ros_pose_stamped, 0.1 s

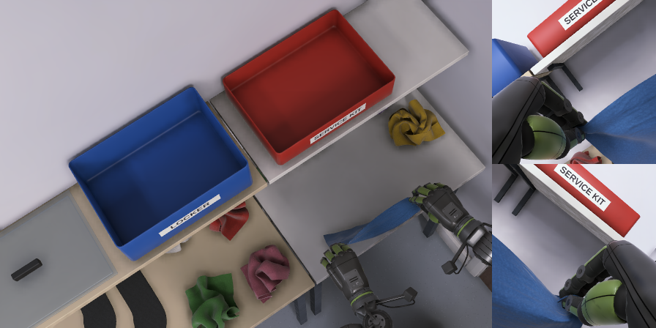R 449 -206 258, 67 8 -73, 73 10 68, 0, tips 15 43 124, 23 49 125, 5 51 127, -13 47 122, -28 49 109. L 452 29 260, 67 -9 -74, -73 10 -68, 0, tips 15 -47 123, 24 -54 127, 5 -48 125, -13 -47 122, -27 -49 109. Base. Camera 129 321 1932, 36 -13 -92, -55 -83 -10
right_pose: {position: {x: 0.4495, y: -0.2063, z: 0.2578}, orientation: {x: 0.615, y: 0.699, z: 0.272, w: 0.243}}
right_gripper: {position: 0.0000}
right_thumb: {thumb_x: 0.0147, thumb_y: 0.0427, thumb_z: 0.1243}
right_index: {index_x: 0.0226, index_y: 0.0492, index_z: 0.1253}
right_middle: {middle_x: 0.0054, middle_y: 0.0509, middle_z: 0.1270}
right_ring: {ring_x: -0.0130, ring_y: 0.0469, ring_z: 0.1220}
right_little: {little_x: -0.0281, little_y: 0.0494, little_z: 0.1094}
left_pose: {position: {x: 0.4516, y: 0.0285, z: 0.2599}, orientation: {x: -0.614, y: 0.702, z: -0.274, w: 0.236}}
left_gripper: {position: 0.0000}
left_thumb: {thumb_x: 0.0154, thumb_y: -0.0468, thumb_z: 0.1234}
left_index: {index_x: 0.0244, index_y: -0.0542, index_z: 0.1267}
left_middle: {middle_x: 0.0053, middle_y: -0.0480, middle_z: 0.1251}
left_ring: {ring_x: -0.0127, ring_y: -0.0472, ring_z: 0.1217}
left_little: {little_x: -0.0271, little_y: -0.0489, little_z: 0.1089}
base: {forward: 0.0000, left: 0.0000, turn_left: 0.000}

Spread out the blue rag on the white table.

right_pose: {position: {x: 0.4498, y: -0.2080, z: 0.2576}, orientation: {x: 0.616, y: 0.699, z: 0.270, w: 0.244}}
right_thumb: {thumb_x: 0.0182, thumb_y: 0.0711, thumb_z: 0.1097}
right_index: {index_x: 0.0191, index_y: 0.0340, index_z: 0.1181}
right_middle: {middle_x: 0.0050, middle_y: 0.0402, middle_z: 0.1208}
right_ring: {ring_x: -0.0130, ring_y: 0.0469, ring_z: 0.1221}
right_little: {little_x: -0.0279, little_y: 0.0497, little_z: 0.1094}
left_pose: {position: {x: 0.4522, y: 0.0304, z: 0.2596}, orientation: {x: -0.615, y: 0.701, z: -0.272, w: 0.238}}
left_thumb: {thumb_x: 0.0182, thumb_y: -0.0714, thumb_z: 0.1107}
left_index: {index_x: 0.0189, index_y: -0.0344, index_z: 0.1183}
left_middle: {middle_x: 0.0051, middle_y: -0.0403, middle_z: 0.1211}
left_ring: {ring_x: -0.0126, ring_y: -0.0476, ring_z: 0.1217}
left_little: {little_x: -0.0270, little_y: -0.0488, little_z: 0.1089}
base: {forward: -0.0273, left: 0.0000, turn_left: 0.000}
